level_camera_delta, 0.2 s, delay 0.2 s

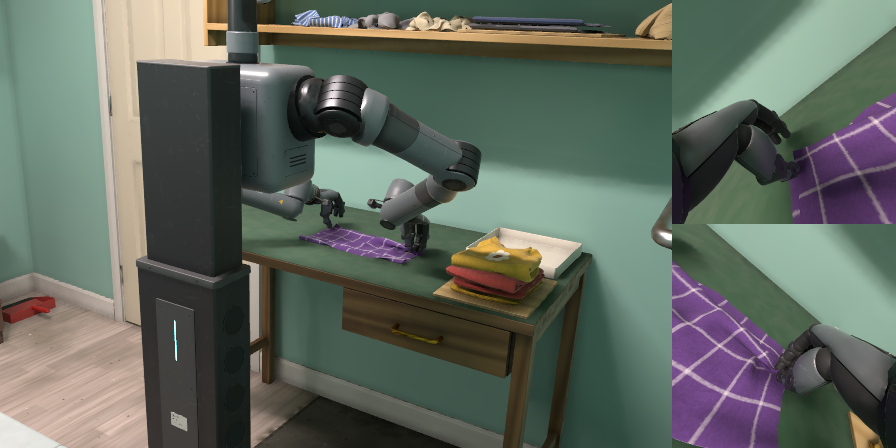R 233 615 1817, 4 100 8, 53 -9 84, 0, tips 16 44 121, 24 55 124, 6 55 124, -13 50 121. L 11 597 2032, 22 91 36, -49 42 -76, 40, tips 17 -19 124, 26 -74 125, 6 -75 125, -15 -75 121. Base. Camera 637, 1 29 96, 100 -3 0

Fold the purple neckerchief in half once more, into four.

R499501499492500505500t504523488i499484493m500493497r500500500 L500500500t500500500i500500500m500500500r500500500 B500500500
